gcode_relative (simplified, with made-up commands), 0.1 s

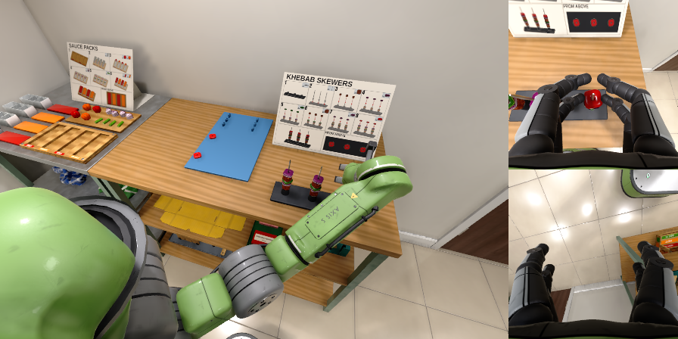R 369 -439 759, 0 0 -100, 0 100 0, 126, tips 18 -74 147, 18 74 147, -18 74 147, -18 -74 147. L 628 -14 1005, 70 12 -71, 17 -99 0, 7, tips 18 13 145, 18 -11 144, -18 -21 147, -18 21 146. Base. Head 29 46. Camera 104 37 1488, 61 33 -72, 48 -88 0

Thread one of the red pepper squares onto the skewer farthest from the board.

T2 G91 G1 X0.0 Y0.0 Z0.0 A0.0 B0.0 C0.0 S7.6
T2 M100 (thumb) 0.0 1.1 0.0
T2 M100 (index) 0.0 -1.1 0.1
T2 M100 (middle) 0.0 -1.4 -0.3
T2 M100 (ring) 0.0 1.2 -0.3
